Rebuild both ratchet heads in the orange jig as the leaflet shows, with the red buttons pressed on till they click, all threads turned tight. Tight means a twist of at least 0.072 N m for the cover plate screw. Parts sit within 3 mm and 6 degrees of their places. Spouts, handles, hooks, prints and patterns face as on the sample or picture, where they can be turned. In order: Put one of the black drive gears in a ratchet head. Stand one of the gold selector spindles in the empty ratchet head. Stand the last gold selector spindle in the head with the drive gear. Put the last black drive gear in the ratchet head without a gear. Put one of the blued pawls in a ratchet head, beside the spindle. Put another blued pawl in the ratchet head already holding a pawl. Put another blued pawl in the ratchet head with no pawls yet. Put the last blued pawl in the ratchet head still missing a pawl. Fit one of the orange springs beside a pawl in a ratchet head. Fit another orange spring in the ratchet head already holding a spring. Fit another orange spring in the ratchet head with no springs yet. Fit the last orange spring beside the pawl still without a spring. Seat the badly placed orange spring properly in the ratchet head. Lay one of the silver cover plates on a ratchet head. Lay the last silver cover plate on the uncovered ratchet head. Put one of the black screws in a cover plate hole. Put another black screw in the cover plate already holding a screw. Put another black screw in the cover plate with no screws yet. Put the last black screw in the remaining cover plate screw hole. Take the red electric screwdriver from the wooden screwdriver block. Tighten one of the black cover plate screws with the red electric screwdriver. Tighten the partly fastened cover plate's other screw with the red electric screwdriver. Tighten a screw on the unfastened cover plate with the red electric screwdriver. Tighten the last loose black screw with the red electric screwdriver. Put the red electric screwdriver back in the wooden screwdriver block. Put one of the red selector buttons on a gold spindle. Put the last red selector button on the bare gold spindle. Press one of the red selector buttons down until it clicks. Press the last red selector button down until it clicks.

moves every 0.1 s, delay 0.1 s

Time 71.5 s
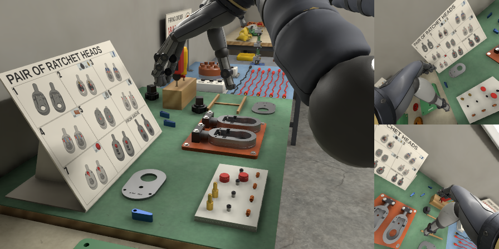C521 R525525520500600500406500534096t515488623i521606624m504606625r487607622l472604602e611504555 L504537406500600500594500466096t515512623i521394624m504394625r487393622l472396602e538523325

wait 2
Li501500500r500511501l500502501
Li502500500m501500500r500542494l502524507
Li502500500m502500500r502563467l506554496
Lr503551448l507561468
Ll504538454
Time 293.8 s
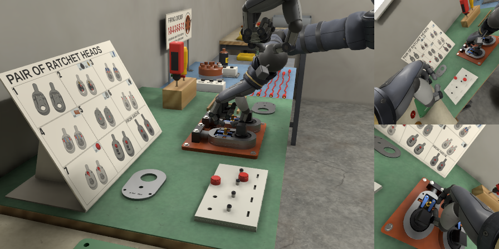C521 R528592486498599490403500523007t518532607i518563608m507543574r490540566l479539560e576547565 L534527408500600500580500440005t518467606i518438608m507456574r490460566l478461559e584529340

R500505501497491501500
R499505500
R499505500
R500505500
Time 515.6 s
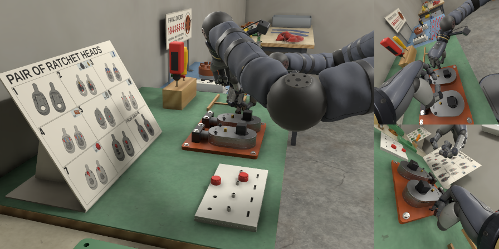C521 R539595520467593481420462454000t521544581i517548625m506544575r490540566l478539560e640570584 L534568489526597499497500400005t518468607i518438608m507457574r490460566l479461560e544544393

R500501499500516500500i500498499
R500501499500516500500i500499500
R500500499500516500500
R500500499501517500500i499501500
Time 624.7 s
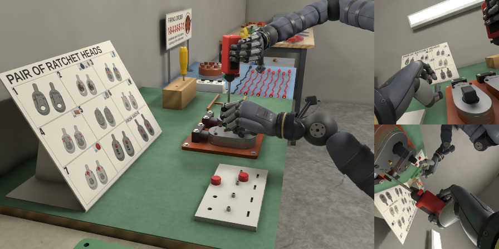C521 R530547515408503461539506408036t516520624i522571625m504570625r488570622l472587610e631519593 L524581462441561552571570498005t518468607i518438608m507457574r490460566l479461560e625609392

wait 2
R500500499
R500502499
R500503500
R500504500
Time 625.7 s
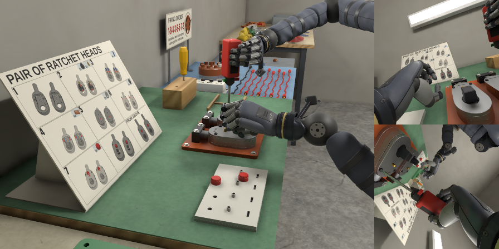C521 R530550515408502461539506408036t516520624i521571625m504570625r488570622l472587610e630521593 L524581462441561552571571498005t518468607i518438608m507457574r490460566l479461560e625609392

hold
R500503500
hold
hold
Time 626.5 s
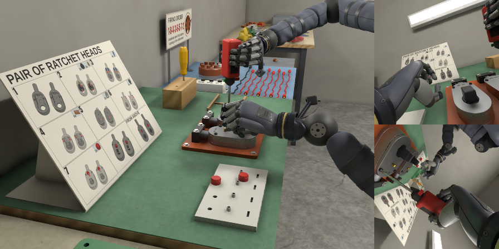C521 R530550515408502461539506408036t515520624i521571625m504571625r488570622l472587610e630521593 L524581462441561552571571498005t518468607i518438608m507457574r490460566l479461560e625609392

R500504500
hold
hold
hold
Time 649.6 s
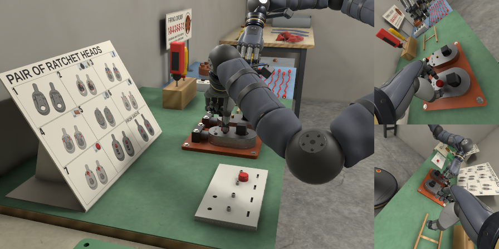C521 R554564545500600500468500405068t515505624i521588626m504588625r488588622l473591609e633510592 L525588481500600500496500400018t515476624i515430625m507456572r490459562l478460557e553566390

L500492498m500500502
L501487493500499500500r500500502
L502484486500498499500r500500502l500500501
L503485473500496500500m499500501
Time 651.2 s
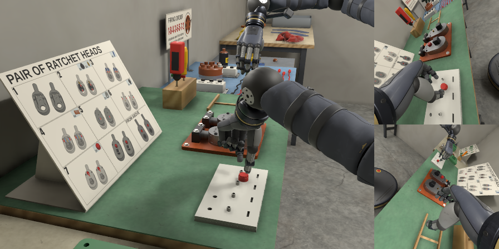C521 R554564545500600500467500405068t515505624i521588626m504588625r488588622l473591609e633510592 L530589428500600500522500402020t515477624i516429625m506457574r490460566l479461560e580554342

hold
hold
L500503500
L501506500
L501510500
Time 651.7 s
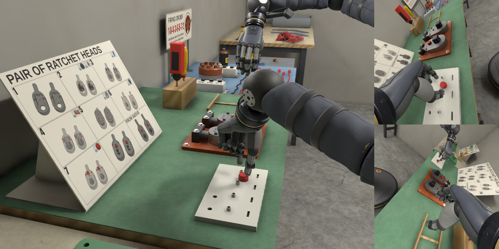C521 R554564545500600500468500405068t515505624i521588626m504588625r488588622l473591609e633510592 L530590428500600500522500403020t515477624i516429625m506457574r490460566l479461560e580555342

L500512500
L500511500
L500507500
Li499499500
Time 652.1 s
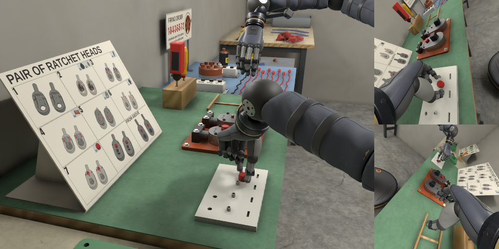C521 R554564545500600500468500405068t515505624i521588626m504588625r488588622l473591609e633510592 L530594428500600500522500403019t515477624i516430625m506457574r490460566l479461560e581556342

Lt500496500i499502500
Lt500495500i500503500
Lt500495500
Lt500496500i500503501
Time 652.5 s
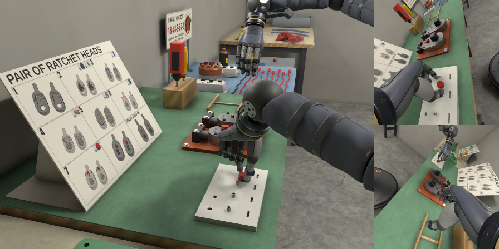C521 R554564545500600500468500405068t515505624i521588626m504588625r488588622l473591609e633510592 L530594428500600501522501403015t515474624i515431625m506457574r490460566l479461560e581556342

Lt500496500
Lt500496500i500504500
Lt500496500i500506500
Lt500496500
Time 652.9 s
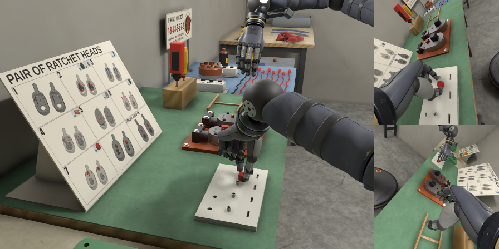C521 R554564545500600500468500405068t515505624i521588626m504588625r488588622l473591609e633510592 L530594429500600501522501403009t515468624i515432626m506457574r490460566l479461560e581556342

Lt499496500i500507500
Lt500496500i501508499
Lt500500499i501505499
Lt501495498i501510497m500500499r500500499l500500499
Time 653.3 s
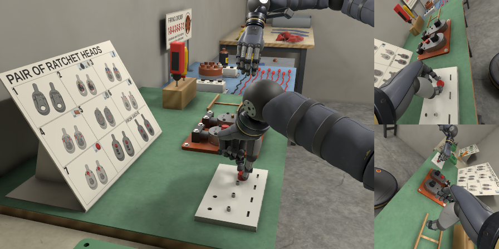C521 R554564545500600500468500405068t515505624i521588626m504588625r488588622l473591609e633510592 L530594428500600501522501403006t515466625i515435627m506457574r490460566l479461560e581556342

Lt501491497i501511497m500500497r500500497l500500498
Lt501488497i501511497l500500497
Lt501487497m500500497r500500497
L501498502t501486496i502512496m500500497r500500497l501500497
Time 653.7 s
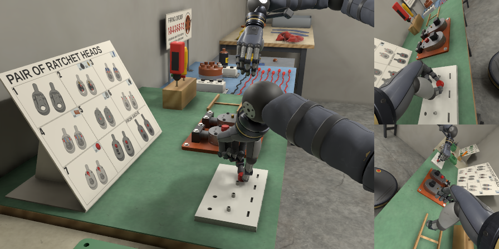C521 R554564545500600500468500405068t515505624i521588626m504588625r488588622l473591609e633510592 L530595428500600500522500403006t515467624i515436626m506456572r490460563l479461557e581556342

L501493506500501500500t501486495i502514496m500500497
L501485518500502500500t502485495i503515496m500500497r500500497l501499498
L501477529500503500500t501491497i502510497m500500497r500500497l500500498
L501471538500504500500t501490497i501510497m500500497l500499498
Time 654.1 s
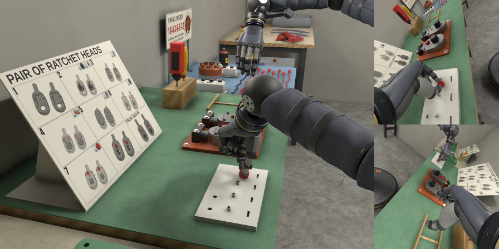C521 R554564544500600501468501405068t515505624i521588626m504588625r488588622l473591609e633510592 L530590433500600500520500402000t516458622i517446623m506456568r491460560l479460555e576558347

L501469541500504500500t500494498i500507497m500500497r499499498l500499498
L502470543500504500500t499505502i499496502m500500508r499500507l500501506
L502472544500504500500t499503502i499498502l500501507
L502479546500504500500t500502502
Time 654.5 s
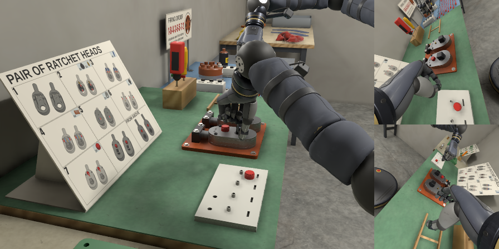C521 R554564545500600501468501405068t515505624i521588626m504588625r488588622l473591609e633510592 L531577451500600500514500401000t515459623i516445624m506457570r490460562l479461556e561561364

L502487549500504500500t500499501i500503501
L502495537500504500500t500497500i500504500
L501499516t500497500i501504500
L500500501t500494499i501506498m500500499r500500499l500500499
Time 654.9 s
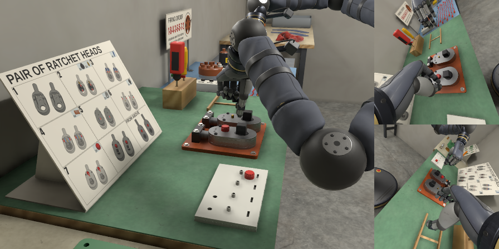C521 R554565545500600500468500405068t515505624i521588626m504588625r488588622l473591609e633510592 L532573468500600499509499400000t515459624i516446626m506456574r490460566l479461560e554561378

Lt501489496i502512495m500500497r500500497l501500497
L500500499500500500500t501487496i502513495
Lt501496499i501505499m500500497r500500497l501499497
Li501504499m500500497r500500497l500500497
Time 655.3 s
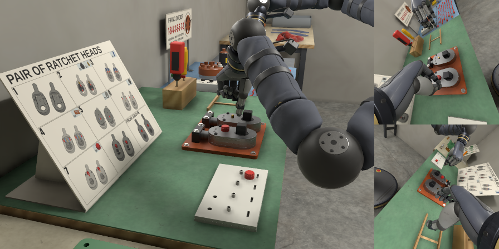C521 R554564544500600501468501405068t515505624i521588626m504588625r488588622l473591609e633510592 L532573468500600499509499400000t515458624i516448626m506456572r490460563l479461557e554561378

Lm500500497l500500498
Lm500500497r500499498l500499499
Lt500498499i500499500m501500500r500499501l500500501
Lt500498499m500500503r500500503l500500502
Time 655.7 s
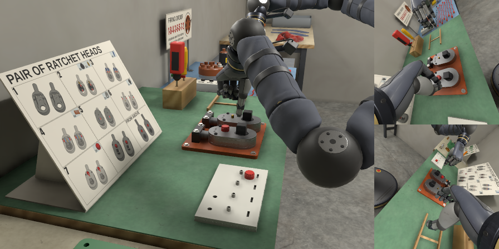C521 R554564545500600500468500405068t515505624i521588626m504588625r488588622l473591609e633510592 L532572468500600499509499400000t515461625i517450625m506456568r490459561l478460555e554561378

Lm500500505r500500504l501501503
Lr500500503l501500503
Lt500496499r500500502
Li500499500m500500501l500500501
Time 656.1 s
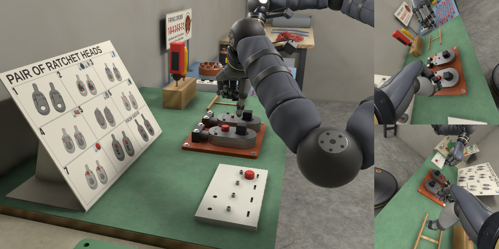C521 R554564545500600500468500405068t515505624i521588626m504588625r488588622l473591609e633510592 L532573468500600499509499400000t515461625i517450625m506456573r490460565l479460559e554561378

Lr500500501
Lt500497499m500500501
hold
Li500498500
Li500499500
hold
hold
hold
hold
hold
hold
hold
hold
hold
hold
hold
hold
hold
hold
hold
hold
hold
hold
hold
hold
Li500498500
hold
hold
hold
hold
hold
hold
hold
hold
hold
hold
hold
hold
hold
hold
hold
hold
hold
hold
hold
hold
hold
hold
hold
hold
hold
hold
hold
hold
hold
hold
hold
hold
hold
hold
hold
hold
hold
hold
hold
hold
hold
hold
hold
hold
hold
hold
hold
hold
hold
hold
hold
hold
hold
hold
hold
hold
hold
hold
hold
hold
hold
hold
hold
hold
hold
hold
hold
hold
hold
hold
hold
hold
hold
hold
hold
hold
hold
Lt500497499
hold
hold
hold
hold
Lm500500499
hold
hold
hold
Lr500500499
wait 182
L501501497500501500500t500500499i500495501
L501503492500502500500t500509500i499487502m500500501r500500501
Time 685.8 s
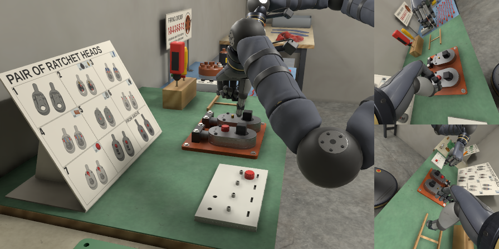C521 R554564545500600500468500405068t515505624i521588626m504588625r488588622l473591609e633510592 L532573468500600499508499400000t514462625i518450625m506456573r490460565l479461559e554561378

L501508481500505500500t500517499i498476502l500500501
L502514470500509500500t500517500i497476501
L503518461500512500500i498484499m500500501
L503520456501513500500t500504500i499496498
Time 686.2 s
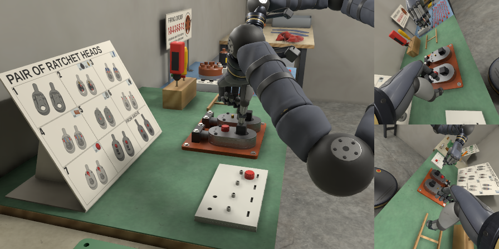C521 R554564545500600500468500405068t515505624i521588626m504588625r488588622l473591609e633510592 L532577458500600499499499400020t514477624i515428627m506456574r490460566l478461560e560562368

L503521455501513500500
L502520455500513500500
L502518459500512500500
L502516466500511499500t501499500
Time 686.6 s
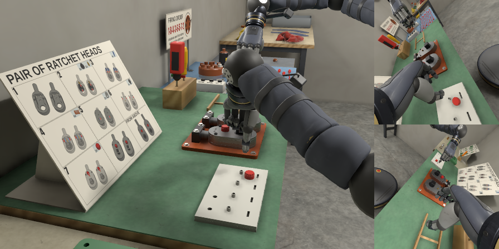C521 R554564545500600500468500405068t515505624i521588626m504588625r488588622l473591609e633510592 L533586439499600500480500402023t514479624i515427626m506456574r490460566l478461560e570561354

L502511477500507499500
L501506488499504500500t500499500
L500502496
hold
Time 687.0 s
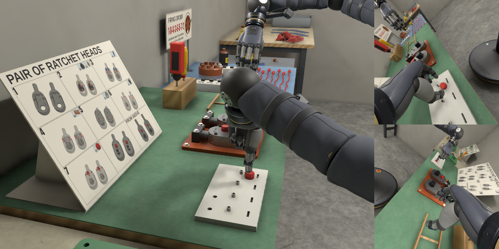C521 R554564545500600500467500405068t515505624i521588626m504588625r488588622l473591609e633510592 L534590431500600500470500405022t515478624i515427626m506456574r490460566l478461560e573560350

hold
hold
L500502500
L500505500
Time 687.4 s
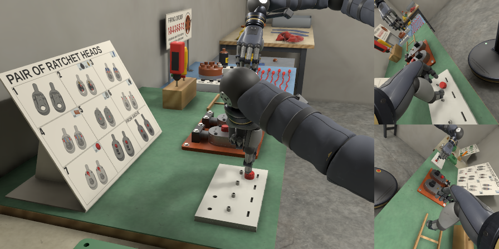C521 R554564545500600500468500405068t515505624i521588626m504588625r488588622l473591609e633510592 L534590430500600500470500405022t515478624i515427626m506456574r490460566l478461560e573560350

L500509500
L500512500
L500510500
L500507500
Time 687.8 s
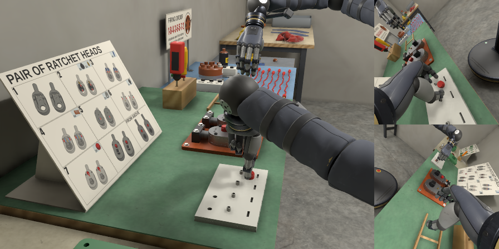C521 R554564545500600500468500405068t515505624i521588626m504588625r488588622l473591609e633510592 L534594430500600500470500405022t515478624i515427626m506456574r490460566l478461560e574561350

hold
hold
Lt500497500i500504500
Lt500496500
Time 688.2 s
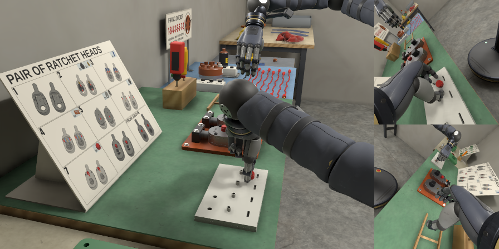C521 R554564545500600500468500405068t515505624i521588626m504588625r488588622l473591609e633510592 L534595431500600500470500405021t515478624i515427626m506456574r490460566l478461560e574561350

L500500500i500504500
Lt500497500i500505500
Lt500497500
Lt500497500i500505500
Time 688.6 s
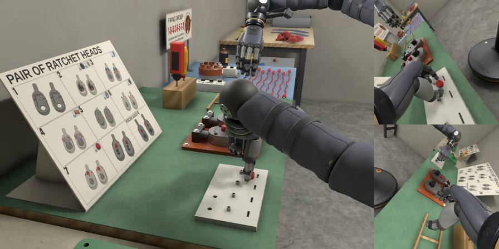C521 R554564545500600500468500405068t515505624i521588626m504588625r488588622l473591609e633510592 L534595431500600500470500405014t515474624i515433626m506456574r490460566l478461560e574561350

Lt500497500i500505500
Lt500497500i500505500
Lt500496500i501505500
Lt500501500i500502499
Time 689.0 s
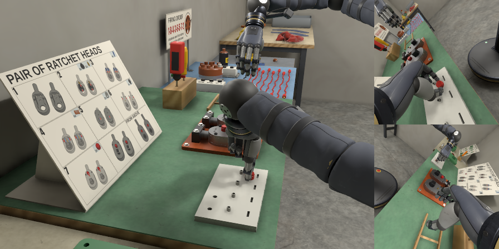C521 R554564545500600500468500405068t515505624i521588626m504588625r488588622l473591609e633510592 L534595431500600500470500405009t515471624i515437626m506456574r490460566l478461560e574561351

Lt500495499i501507498m500500499l501500499
Lt501489497i502512496m500500497r500500497l501500497
Lt501485495i502514495
Lm500500497r500500497
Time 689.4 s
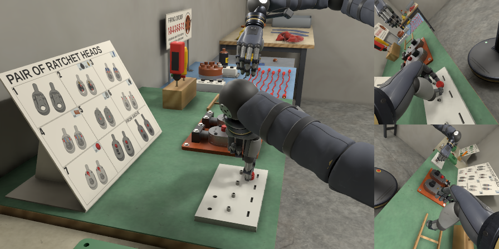C521 R554564545500600500468500405068t515505624i521588626m504588625r488588622l473591609e633510592 L534595431500600500470500405008t515470624i516440625m506456572r490460563l479461557e574562351

L500499500t502485496i502514495m500500497r500500497l501500498
L500496502500499500500m500500497l501500498
L500491506m500500497r500500497l500500498
L500483517500498500500m500500497r500500497l500500498
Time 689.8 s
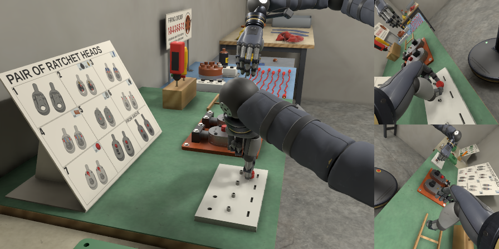C521 R554564545500600500468500405068t515505624i521588626m504588625r488588622l473591609e633510592 L534592432500600500472500404008t515470624i516440625m506456568r490460560l479461555e573561351

L500477528500498500500
L500472536500497500500m500500497r500499497l500499498
L500469539500496500500
L500469541500496500500m500500497l500499498
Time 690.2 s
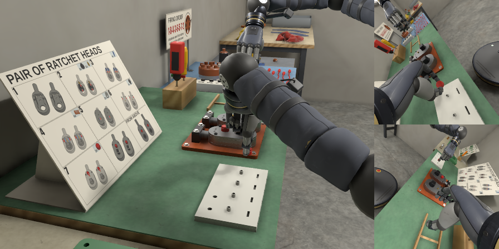C521 R554564545500600500468501405068t515505624i521588626m504588625r488588622l473591609e633510592 L534582446500600500476500403008t515470624i516440625m507456565r490459557l479460553e564562361

L500473542500496500500
L500480545501495500500m500499498r499499499l500499499
L500487548501495500500
L499494549500495500500
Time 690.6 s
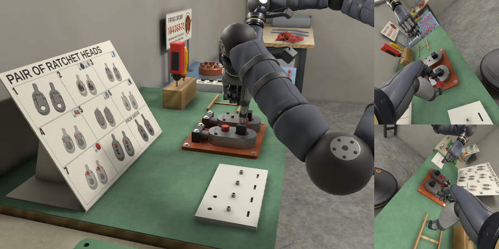C521 R554564545500600501468501405068t515505624i521588626m504588625r488588622l473591609e633510592 L534573465500600500482500402008t515470624i516440625m507455563r490458556l478459551e554561378

L500500549500495500500r500498499
L500507549500495501500
L500512549501495501500
L500516548501495500500
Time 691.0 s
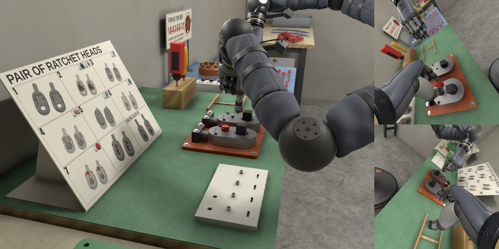C521 R554564545500600501468501405068t515505624i521588626m504588625r488588622l473591609e633510592 L533575486500600500489500401008t515470624i516440625m507455563r490457556l478459551e549562395

L499519546500496500500
L499518541500496501500
L500515534501496501500
L500511522
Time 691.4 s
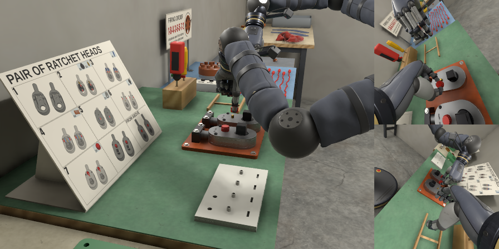C521 R554564545500600500468500405068t515505624i521588626m504588625r488588622l473591609e633510592 L533583506500600500496500400008t515470624i516440625m507455563r490457556l478459551e549563410

L500508510
L500504502
hold
L500500500
